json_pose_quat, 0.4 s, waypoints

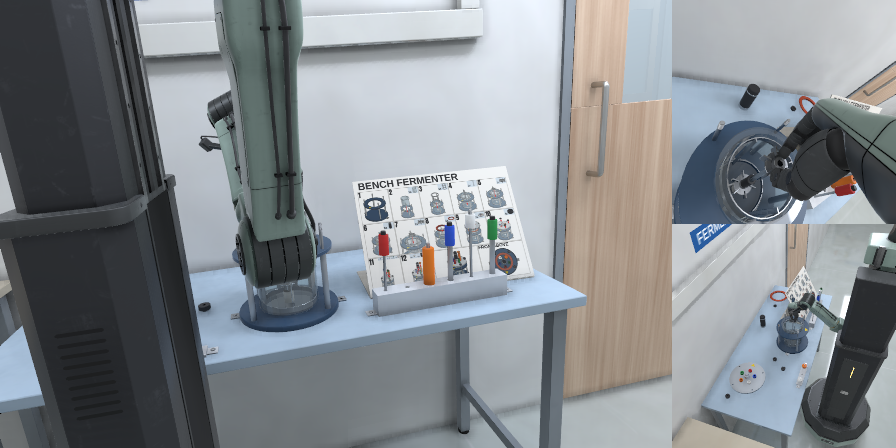R 90 436 228, 0 -1 -100, 69 73 -1, 7, tips 19 39 148, 21 75 149, 9 54 76, -13 52 68. Base. Camera 65 -532 439, 15 96 -24, 98 -17 -8
{"arm": {"position": [0.090, 0.436, 0.228], "rotation": [0.003, 0.370, 0.929, -0.004], "gripper": 0.007, "thumb": [0.019, 0.039, 0.148], "index": [0.021, 0.075, 0.149], "middle": [0.009, 0.054, 0.076], "ring": [-0.013, 0.052, 0.068]}, "base": [0.000, 0.000, 0.000]}

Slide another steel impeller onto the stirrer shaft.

{"arm": {"position": [0.090, 0.436, 0.219], "rotation": [0.002, 0.370, 0.929, -0.003], "gripper": 0.000, "thumb": [0.021, 0.054, 0.143], "index": [0.023, 0.060, 0.144], "middle": [0.009, 0.054, 0.077], "ring": [-0.013, 0.051, 0.069]}}
